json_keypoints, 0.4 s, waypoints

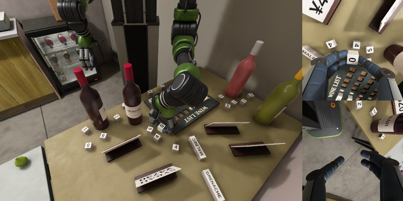R 111 -221 1015, 32 -1 -95, 95 0 32, 37, tips 0 -28 146, 12 26 146, -12 26 146. L 405 125 922, 3 0 -100, -60 -80 -1, 20, tips 0 18 145, 12 -18 146, -12 -18 147. Base. Camera 719 86 1389, -70 -1 -72, 0 100 -1
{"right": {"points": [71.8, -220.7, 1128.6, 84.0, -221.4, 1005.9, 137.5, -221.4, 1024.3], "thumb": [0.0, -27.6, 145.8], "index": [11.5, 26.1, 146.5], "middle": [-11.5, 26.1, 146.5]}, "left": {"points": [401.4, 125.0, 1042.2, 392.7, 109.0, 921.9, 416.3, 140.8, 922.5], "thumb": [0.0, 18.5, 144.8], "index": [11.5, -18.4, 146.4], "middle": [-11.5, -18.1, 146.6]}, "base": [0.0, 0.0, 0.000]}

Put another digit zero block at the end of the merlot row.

{"right": {"points": [70.9, -220.6, 1128.7, 82.8, -221.4, 1005.9, 137.2, -221.4, 1024.6], "thumb": [0.0, -27.9, 145.9], "index": [11.5, 26.9, 147.0], "middle": [-11.5, 26.9, 147.0]}, "left": {"points": [299.3, 143.1, 1002.8, 291.1, 135.2, 882.7, 310.2, 150.8, 882.9], "thumb": [0.0, 9.6, 141.5], "index": [11.5, -11.0, 143.9], "middle": [-11.5, -10.4, 143.9]}, "base": [-0.1, 0.0, 0.000]}
